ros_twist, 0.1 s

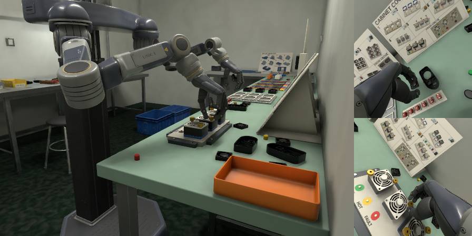R 512 -55 70, 0 0 -100, 91 41 0, 17, tips 15 31 125, 24 62 126, 7 63 126, -10 40 64, -22 39 59. L 450 405 98, 0 0 -100, -100 0 0, 22, tips 16 -28 125, 24 -65 125, 6 -65 125, -10 -40 66, -22 -40 59. Base. Camera 774 -791 267, -45 85 -26, 88 47 0

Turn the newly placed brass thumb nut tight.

right_twist: {linear: {x: 0.000, y: 0.000, z: 0.000}, angular: {x: 0.00, y: 0.00, z: 0.00}}
right_gripper: {position: 0.010}
right_thumb: {thumb_x: 0.002, thumb_y: 0.062, thumb_z: 0.000}
right_index: {index_x: 0.000, index_y: -0.059, index_z: 0.000}
right_middle: {middle_x: 0.000, middle_y: -0.066, middle_z: 0.006}
right_ring: {ring_x: 0.000, ring_y: 0.000, ring_z: 0.017}
right_little: {little_x: 0.000, little_y: 0.000, little_z: 0.000}
left_twist: {linear: {x: 0.000, y: 0.000, z: 0.000}, angular: {x: 0.00, y: 0.00, z: 0.00}}
left_gripper: {position: 0.022}
left_thumb: {thumb_x: 0.000, thumb_y: 0.000, thumb_z: 0.000}
left_index: {index_x: 0.000, index_y: 0.000, index_z: 0.000}
left_middle: {middle_x: 0.000, middle_y: 0.000, middle_z: 0.000}
left_ring: {ring_x: 0.000, ring_y: 0.000, ring_z: 0.000}
left_little: {little_x: 0.000, little_y: 0.000, little_z: 0.000}
cmd_vel: {linear: {x: 0.000, y: 0.000}, angular: {z: 0.00}}
